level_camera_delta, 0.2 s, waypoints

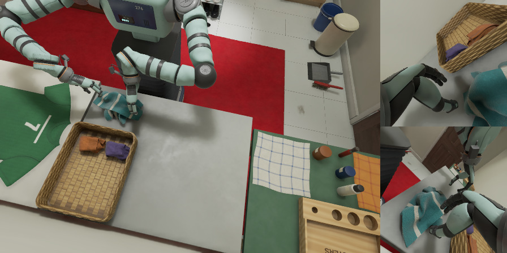R -371 782 514, 13 99 -3, 96 -13 -25, 42, tips 13 12 105, 17 67 105, 3 66 105. L -191 781 452, 0 100 0, -11 0 99, 46, tips 13 -10 104, 18 -68 105, 4 -69 106. Base. Camera 883, 6 91 42, 100 -6 0

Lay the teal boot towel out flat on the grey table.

R499522501500500500499t500500500i500500500m500500500 L499523500500500500501t500500500i500501500m500500500
